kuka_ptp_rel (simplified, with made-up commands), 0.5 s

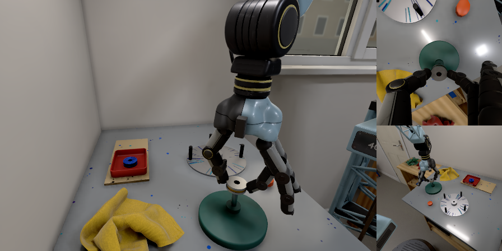R joints 54 28 46 121 -29 43 -113, 576 -147 109, 0 0 -100, -57 82 0, 35, tips 0 -31 176, 30 106 172, 0 28 177, -30 94 176. Torso joints 491. Camera 836 87 361, -47 -79 -38, -87 50 3

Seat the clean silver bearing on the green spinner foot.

PTP_REL {A1 -0.28, A2 0.40, A3 -0.24, A4 0.14, A5 -0.54, A6 -0.39, A7 0.01}
GRIP(20.6)
SET_thumb({thumb_x 0.0, thumb_y -6.2, thumb_z 1.7})
SET_index({index_x 0.0, index_y -1.2, index_z 0.1})
SET_middle({middle_x 0.0, middle_y 9.7, middle_z 3.9})
